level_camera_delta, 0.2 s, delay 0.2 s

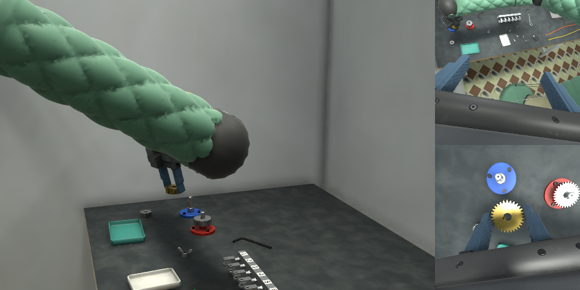R -123 430 1358, 19 97 17, 69 -1 -72, 47. L -537 -108 1090, 67 73 -13, -15 -4 -99, 110. Camera 530, 0 23 97, 100 1 0

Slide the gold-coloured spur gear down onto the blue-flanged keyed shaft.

R523500526500466500486 L500500500500500500500
